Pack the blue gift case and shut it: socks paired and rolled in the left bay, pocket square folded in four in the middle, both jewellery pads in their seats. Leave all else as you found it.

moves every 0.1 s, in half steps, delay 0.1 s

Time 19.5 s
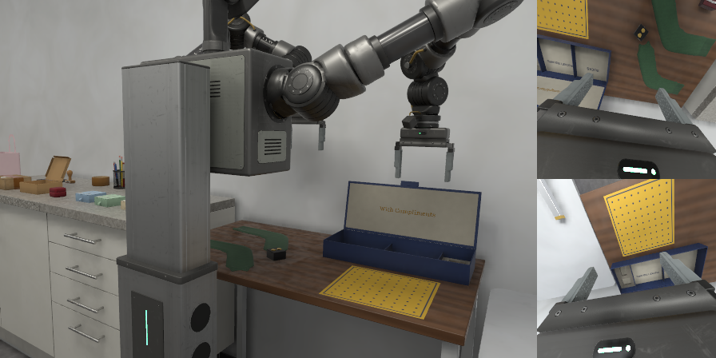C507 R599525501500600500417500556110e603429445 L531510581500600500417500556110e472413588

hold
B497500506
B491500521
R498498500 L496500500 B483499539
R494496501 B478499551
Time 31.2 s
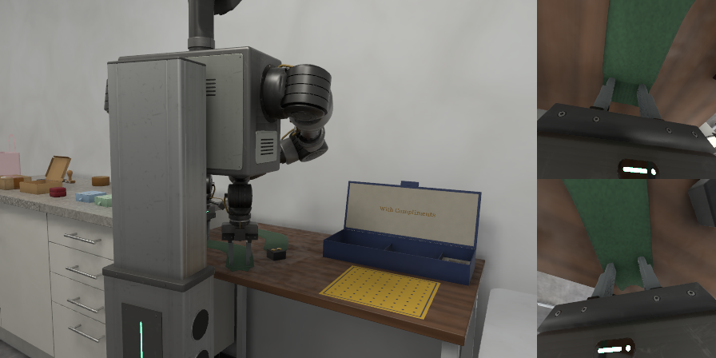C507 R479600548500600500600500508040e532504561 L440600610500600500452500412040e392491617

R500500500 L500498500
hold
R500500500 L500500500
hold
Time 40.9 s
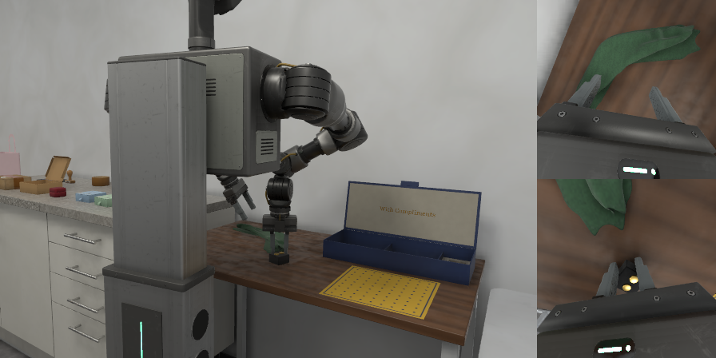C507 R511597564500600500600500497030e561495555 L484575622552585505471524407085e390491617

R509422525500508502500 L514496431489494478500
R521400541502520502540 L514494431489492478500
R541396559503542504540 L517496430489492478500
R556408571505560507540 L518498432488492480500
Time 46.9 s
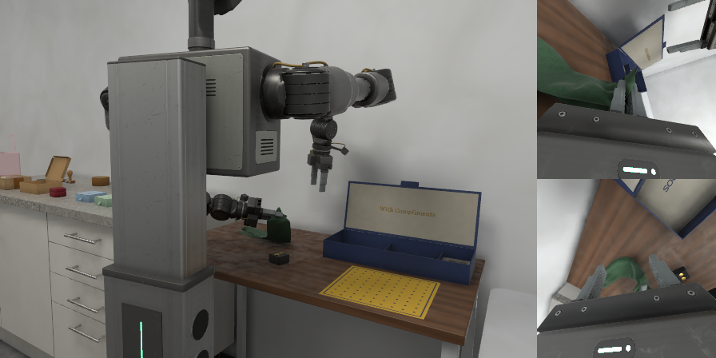C507 R546547607495599516525517405075e580463545 L514571597599513507515417447007e386542589

L500494504405484472500e500538454
L500498502402488476500
L500498504402490480500
L498500504399490482500
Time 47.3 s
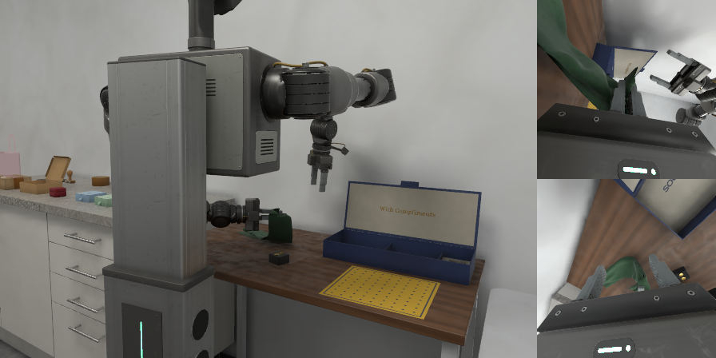C507 R546547607495599516525517405075e580463545 L514570598599501514499401510007e385549580

L498500504399490482500
L500500500396492479500
L500500502396492477500
L500500502396494475500
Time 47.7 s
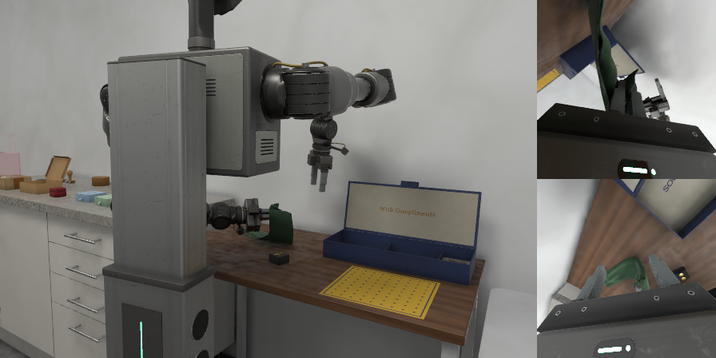C507 R546547607495599516525517405075e580463545 L514570598598499520485432572007e385555571

L500500502396494475500
L500498502396496475500e506516468
L500498502394496473500
L498500502394498473500
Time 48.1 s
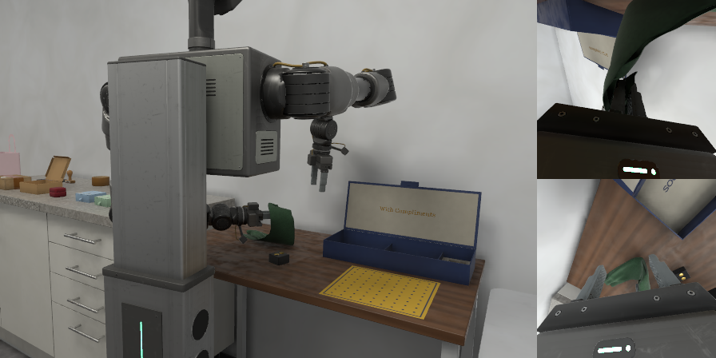C507 R546547607495599516525517405075e580463545 L514570599597499524476500597007e386559563

L500500500393498471500
L500500500395500471500
L500500500393500471500
L500500500393500471500
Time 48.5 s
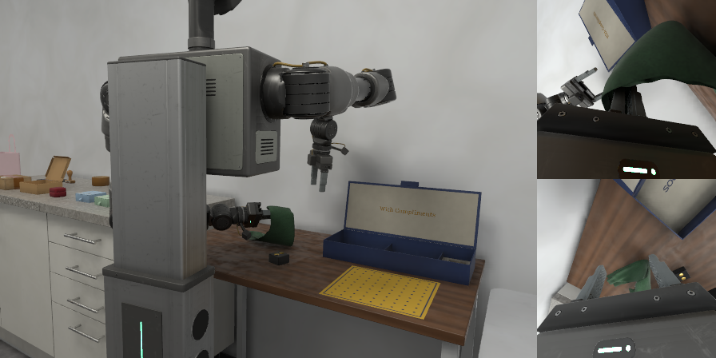C507 R546547607495599516525517405075e580463545 L514570599596499526481568570006e389563556

R498500500 L500500498393500471500e514510471
R488502497 L500500500393500471500
R473506493 L500500500391500471500
R453510488502500498500 L500500500389500470500
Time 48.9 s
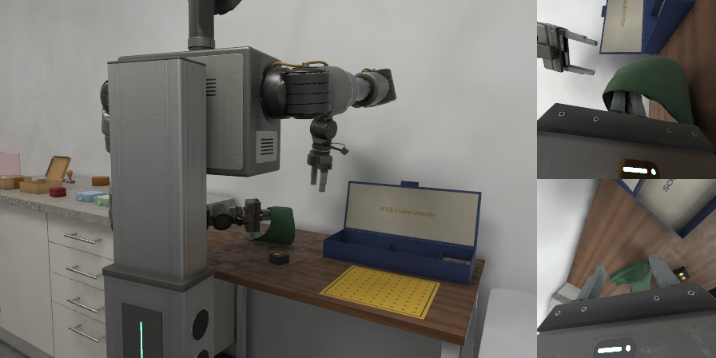C507 R545547607495599516525517405075e579463545 L514570599596500527499600504006e391565550

R439512487 L500500500389500470500
R431512486 L500498500391500471500
R431512486 L498500500391500471500
R443510487 L500500500404500474500
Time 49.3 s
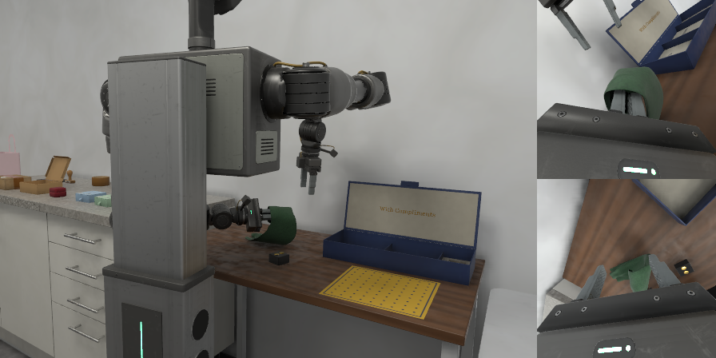C507 R535549604496598517525518405075e576465548 L514570599596501527518573434006e396567543

R461506489 L500500500426500481500e537508462
R481504494 L500500500457500489500
R494502497
hold
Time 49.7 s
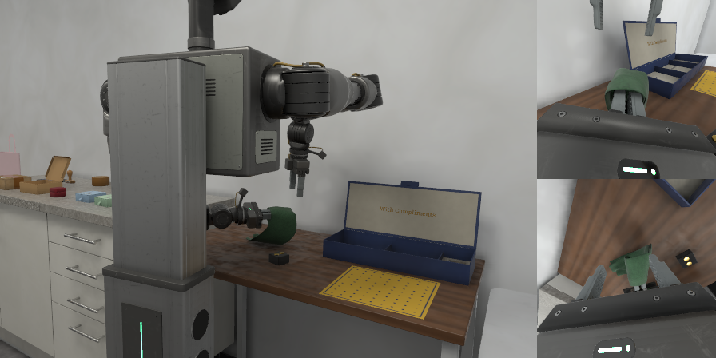C507 R526550602496598517525518405075e572466551 L513570599596501526525527407006e402568537

L500500500500500500500
hold
hold
hold
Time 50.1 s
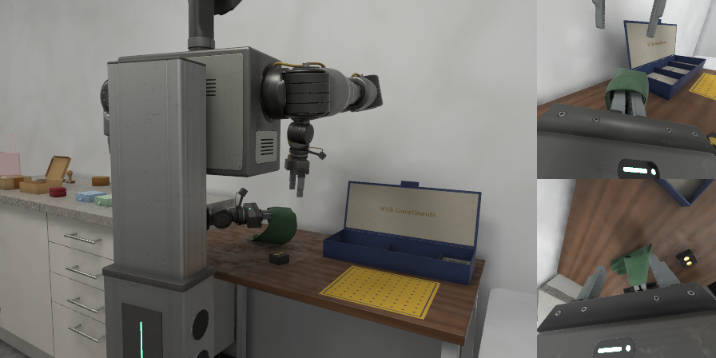C507 R526551602496598517525518405075e572467551 L514570599597501526525525407006e402568537

hold
R494514499500500500508
R484532496
R475558493
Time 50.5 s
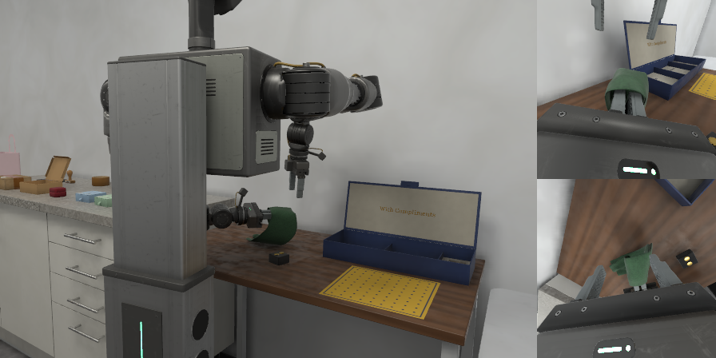C507 R526551602495598517525518405077e572467551 L514570599597501526525526407006e402568537

R471574492
R473582493
R479576493e478548511
R486558496500500500500
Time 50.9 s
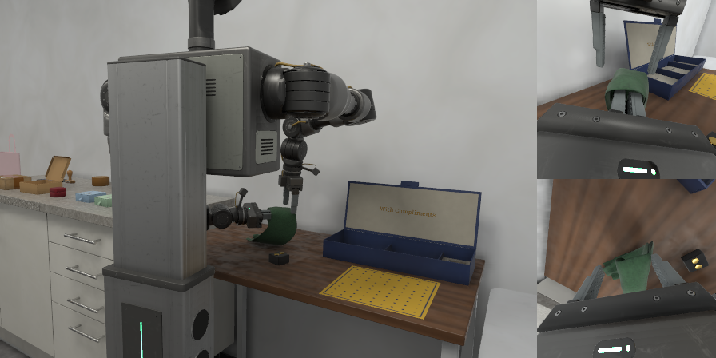C507 R520567601495598517525517405083e568477554 L514570599597501526525526407006e402568537

R492540497500500500460
R496524498500500500460
R498512500500500500460
R500504500500500500460
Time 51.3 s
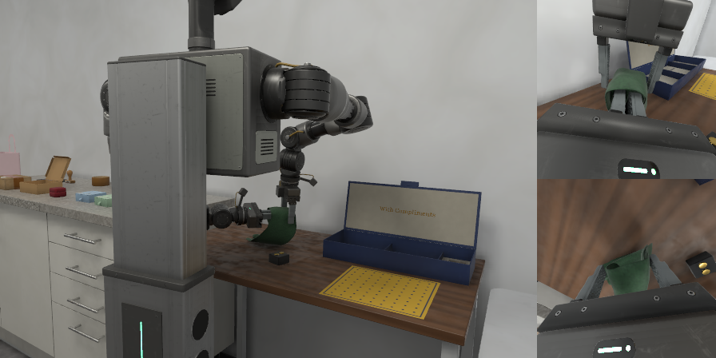C507 R518575600496599517525517405069e566482555 L514570599597501526525526407006e402568537

R500500500500500500460
R500500500500500500490
R500500500500500500490
R500500498500500500490
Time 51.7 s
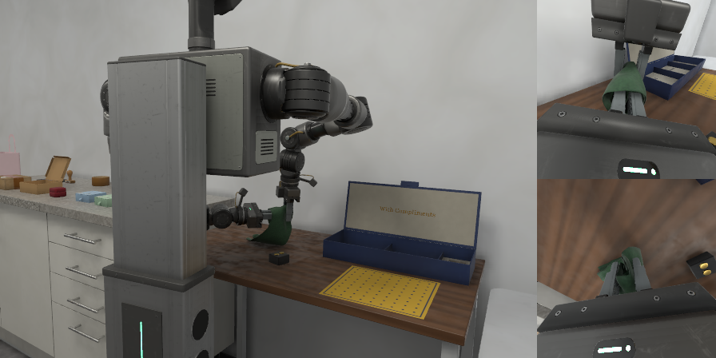C507 R518575601496599517525517405024e566483555 L514570599597501526525526407006e402568537

R500500498500500500490 L500500500500500500504
R500498500500500500490 L500500500
R500500500500500500490
R498500500500500500491
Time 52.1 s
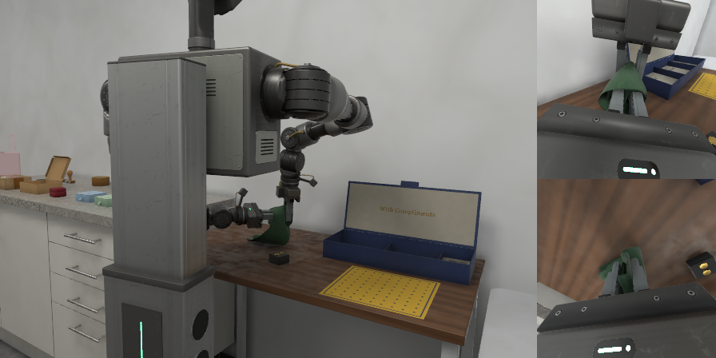C507 R519575600496599517525517405024e566483555 L513570599597501526525526407010e402568537

R498500500500500500490 L498500500
R500500498500500500493 L488496497500500498500e497500490
R500500498500500500494 L475494493e488502482
R500500498500500500493 L455494486502500498500e475502471
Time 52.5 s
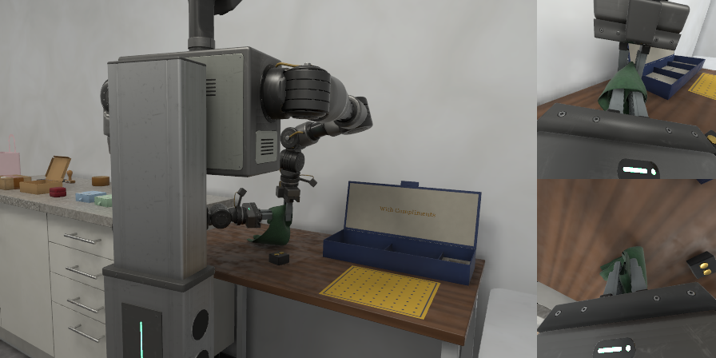C507 R518575600495598517525517405010e566483555 L512570599597501526525525407010e402568536

L435496486510500501500e460502465
L430500481545500512500e441498473
R500500500500500500495 L436500482584500522540e429494487
L457500487606500527540
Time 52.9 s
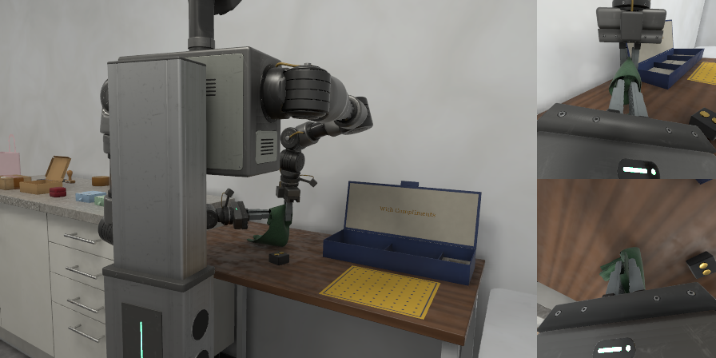C507 R518575600496599517525517405009e566483555 L500569595597500526523545414010e394569530

L479500493609502529540
L494500497609502529540
L498500500611500530540
L500500500611500530527
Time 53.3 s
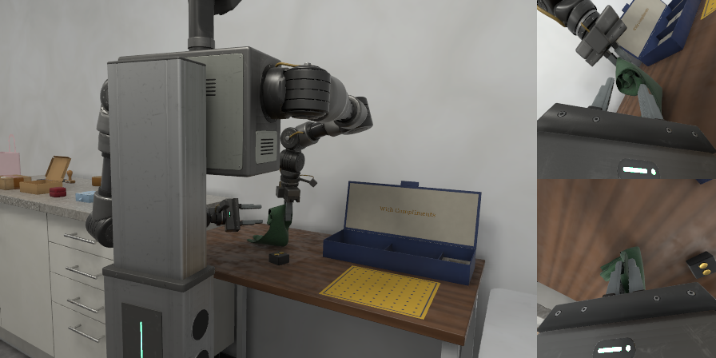C507 R518575600495599517525517405009e566483555 L496569594597500525508595470050e384567532

R500498500 L500500500611500530500
L500498500611500530500
L500500498609500529500
L500500498609500529500
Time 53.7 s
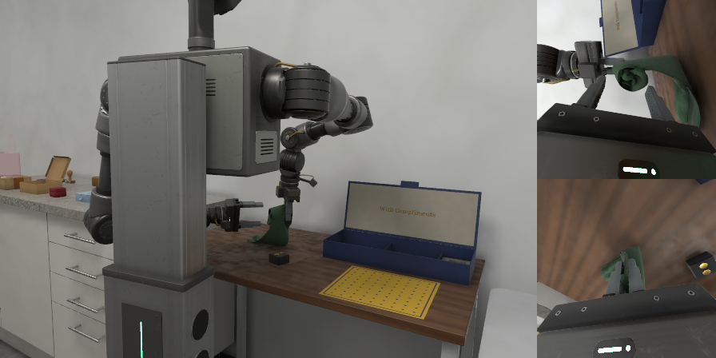C507 R518575600495599517525517405009e566483555 L496569594597500526488589544070e379566537

L500500500611500530500
L500500500611500530500
L500500500611500530500
L500500500611500530500
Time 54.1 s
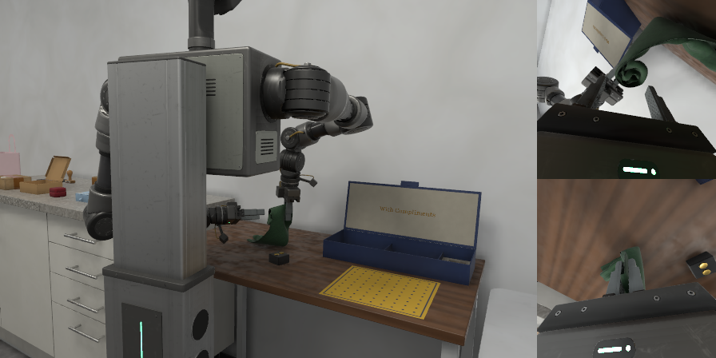C507 R518575600495599517525517405009e566483555 L496569594597500526475529592070e376564542

L500498500611500530500
L500500500611500530500
L500500500611500530500
L500500500611500530500
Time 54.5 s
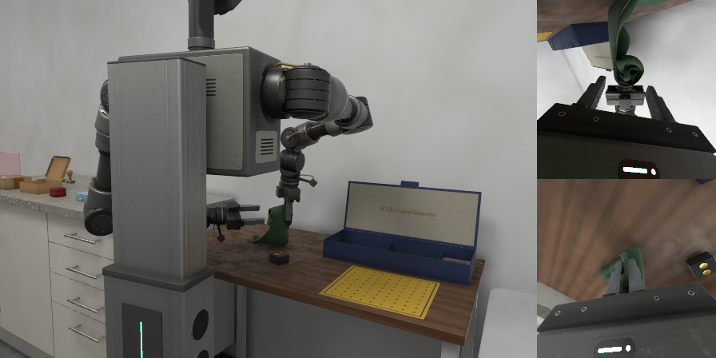C507 R518575600495599517525517405009e566483555 L496569594597500526477452585070e373562547

L498500500609500529500
L498500500609500529500
L500500500611500530500
L500500500611500530500
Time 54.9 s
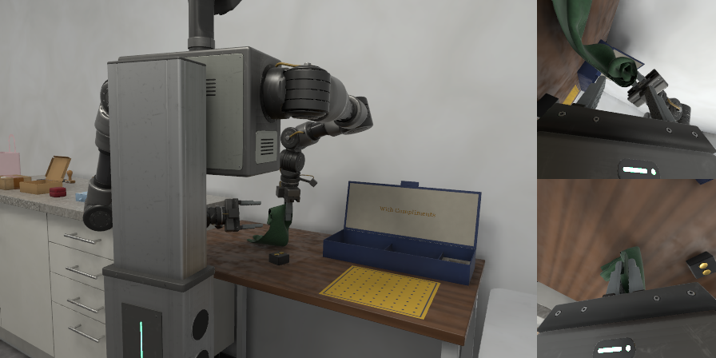C507 R518575600495599517525517405009e566483555 L496569594597500526493404526070e371559552

L500500500611500530500
L500500498611500530500
L500498500611500530500
L500500500611500530500
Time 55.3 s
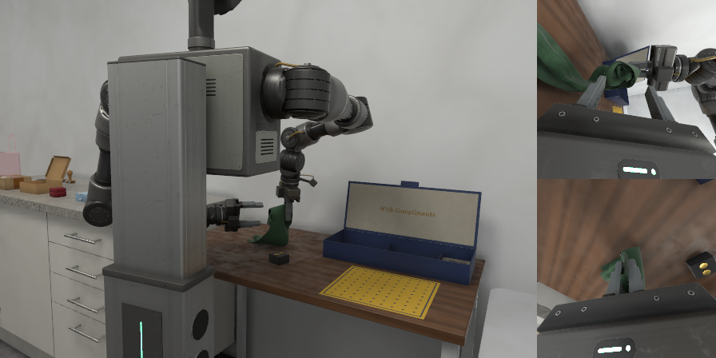C507 R518575600495599517525517405009e566483555 L496569594597500526513413452070e369557557

L504500500611500530500
L522500505611500530500
L545498512611500530500
L566500518609500529500
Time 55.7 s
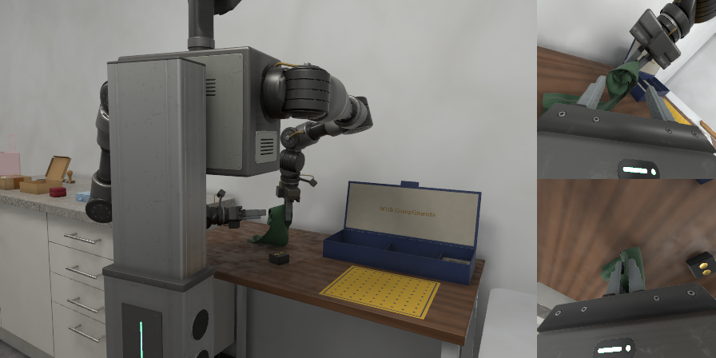C507 R518575600495599517525517405009e566483555 L498569595597500526525475406070e370555562

L576502519602500527500
L567500516565500516500
L549498512527500507460
L525498507506500503460
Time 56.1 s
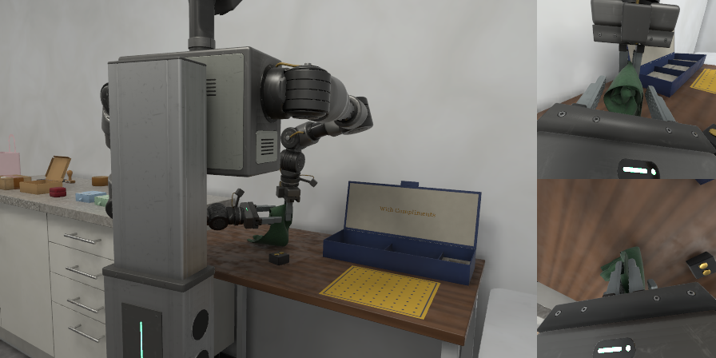C507 R518575600495599517525517405009e566483555 L512569598597499526525533409070e383556569

L512500501500500502460
hold
hold
hold
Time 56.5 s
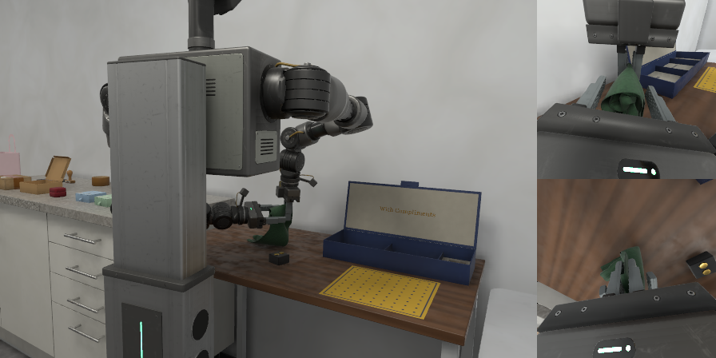C507 R518575600495599517525517405009e566483555 L514569599597500526524534409070e386556570

hold
L500500500500500500490
L500500500500500500490
L500498500500500498490
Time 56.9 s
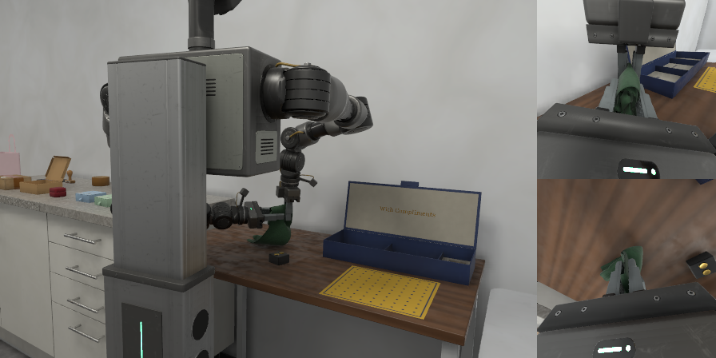C507 R518575600495599517525517405009e566483555 L514569599597500526524534409030e386556570

L500498500500500498490
L500500500500500500490
L500498502500500500490
L500498502500500500490
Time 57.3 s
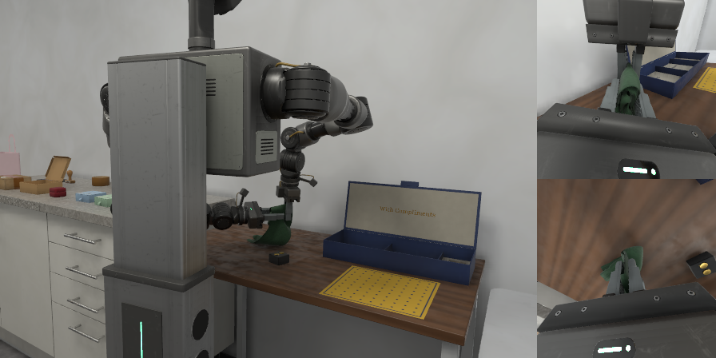C507 R518575600495599517525517405009e566483555 L514569599597500526524534409027e386556570

L500500500500500500490
L500498504500500500492
hold
L500498504
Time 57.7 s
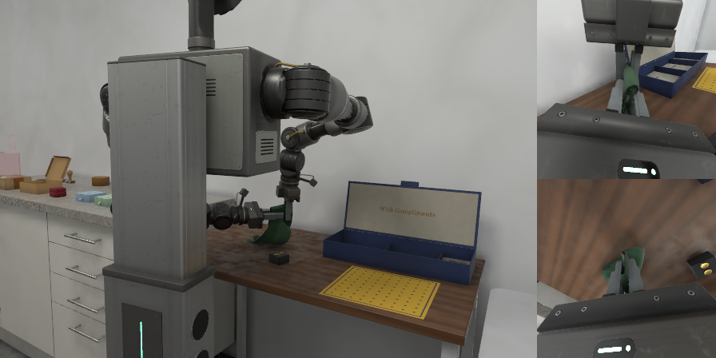C507 R518575601495598517525518405009e566483555 L514569599597500525523534409013e386556570

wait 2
R500500496498500498540
R500498496498500498540
R500498496500500500540
R500494498500498500540
R506480501500500500540
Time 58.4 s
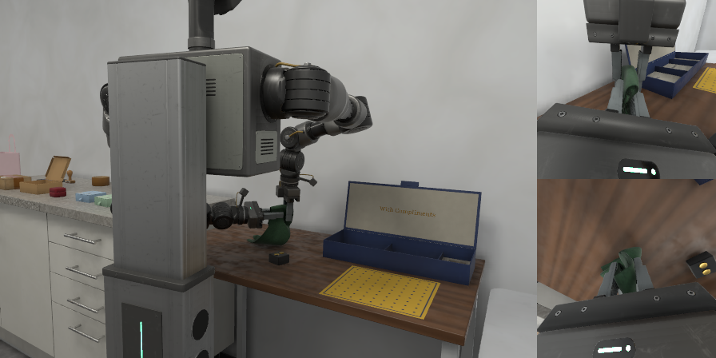C507 R518574600496598517525517405034e566483555 L514569599597500525524534409013e386556570

R514460504
R526432505500500500500
R539410509498498500531 L500500500496500500500
R555406513 L500500502478498497500
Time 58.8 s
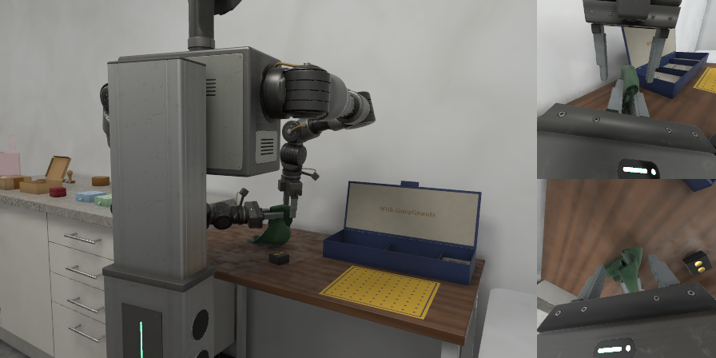C507 R521567601496598517525517405074e568478554 L514569599597500525524534409013e386556570

R563414516 L500498502452496494500
R557436513 L500498502424494497500
R543458511 L500500502403492502500
R524482505 L498500500394486509500
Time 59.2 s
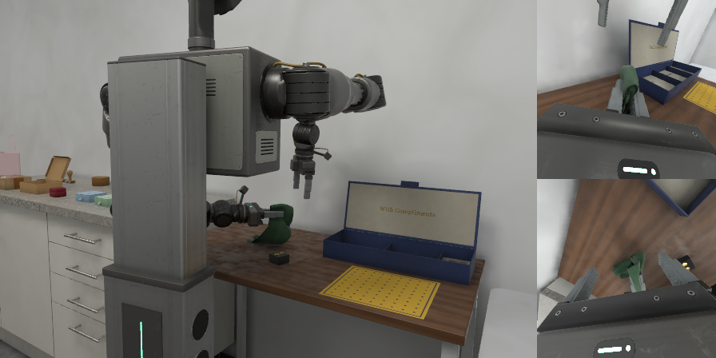C507 R532550604496599516526517405105e574466549 L514569600596505527527505404013e386557569

L498500500392480513500
L500500500394472513500
L500500500396466511500
L500498500399462504500
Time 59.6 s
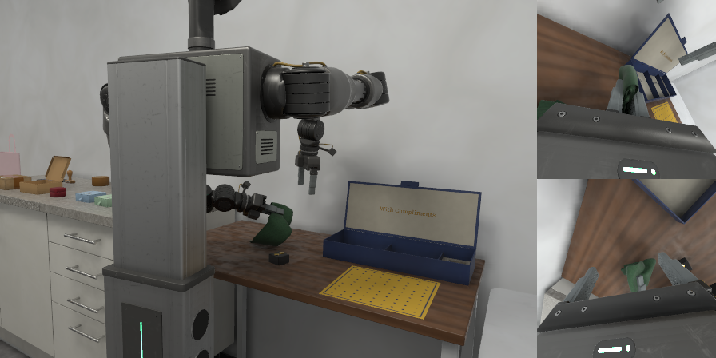C507 R535548604496599516526517405105e576465548 L514569600591532526540443429013e388555572

L500498500402456496500
R500500500 L500500500407454487500
L500500498408452481500
L500500500410452477500
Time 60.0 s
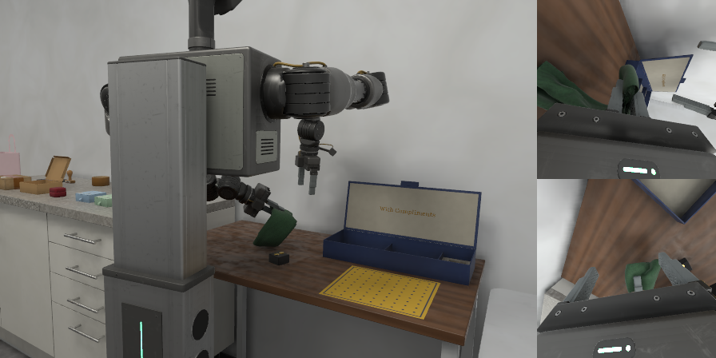C507 R535548604496599516526517405105e576465548 L514569600585547523551415484012e394556572

L500500500410452477500
L500500500410450475500
L500500498410450477500
L502500498412452477500
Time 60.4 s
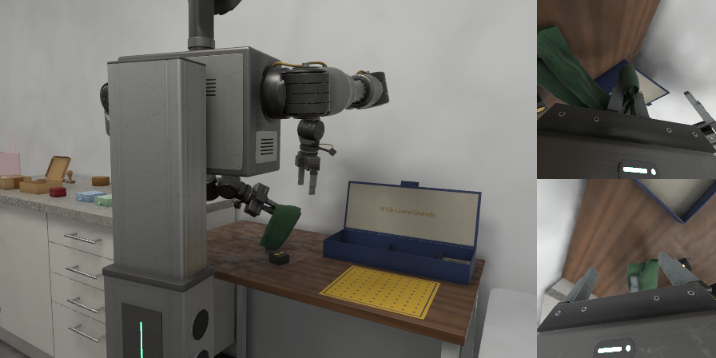C507 R535548604496599516526517405105e576465548 L514569600585548522527424559012e397560566

L500500500412452477500
L500500500412450475500
L500500500410450475500
L500498500412452475500
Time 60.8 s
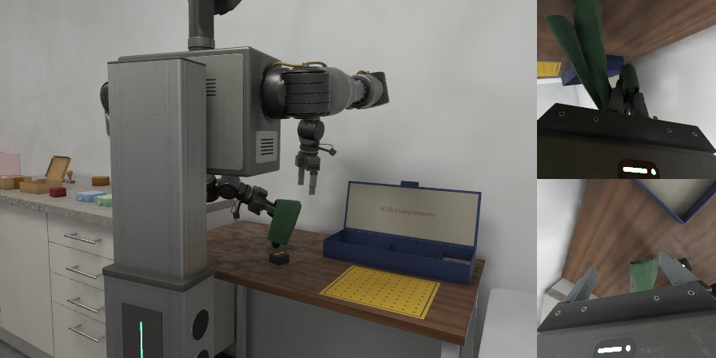C507 R535548604496599516526517405105e576465548 L514569600585547522491472595012e402563558

L500498500410452477500
L500500500410452477500
L502500500410450477500
L500500500412450477500
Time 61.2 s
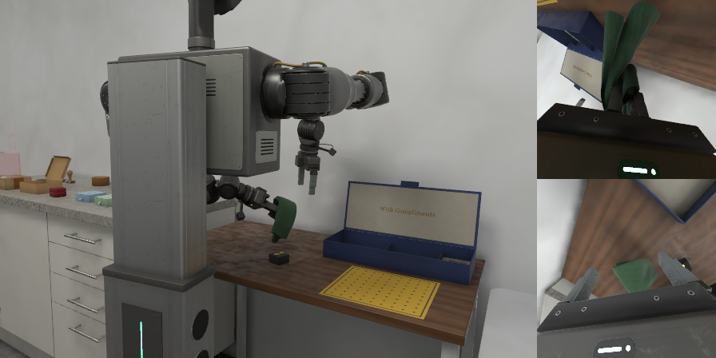C507 R535548604496599516526517405105e576465548 L514569600586547522460534585012e408565550

L500498498412450477500
L500498500412450475500
L500500500410452475500
L500500500411454469500
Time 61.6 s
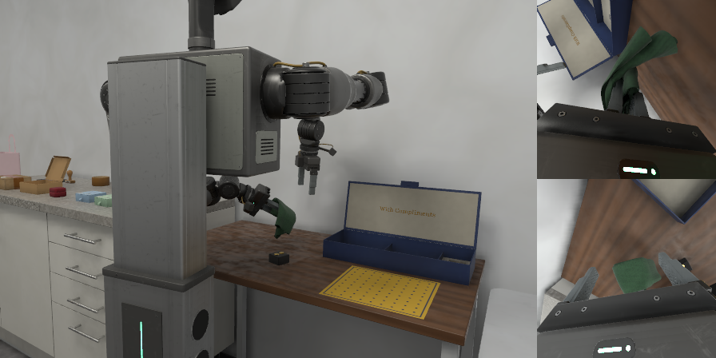C507 R535548604496599516526517405105e576465548 L514569600586546523448579532012e416566542

L500500500412454463500
R494502499 L500500498415458453500e512504449
R486504496 L500500500416462443500e491506455
R475510493 L498500500415468435500e487506460
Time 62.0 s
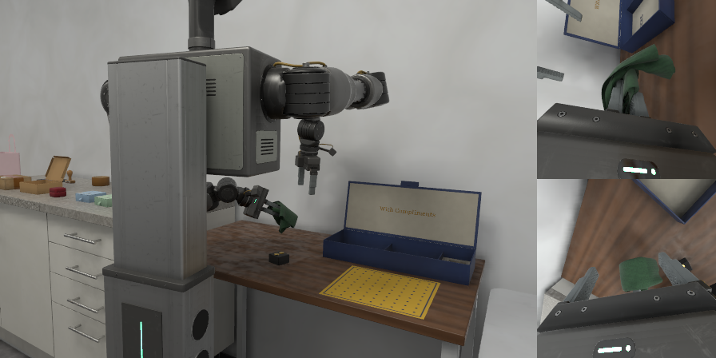C507 R535548604496599516526517405105e576465548 L514569599589538523471589466012e422567533

R467512492e485502510 L498500502413474433500e486504468
R463514489 L500498502411482435500e492502479
R465514490 L500500500413488441500e498500486
R471512492 L500500500423492454500e501500490
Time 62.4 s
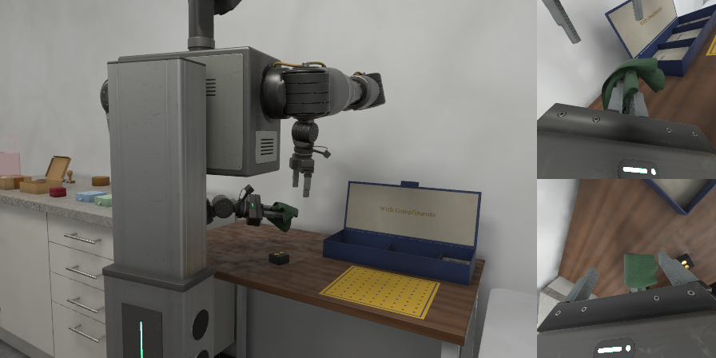C507 R529550603496599516526517405105e573465550 L514569600596512526515556418012e419568527

R480508496 L500500500437496470500e497500496
R488504497 L500500500462498485500
L500500498485500494500
hold
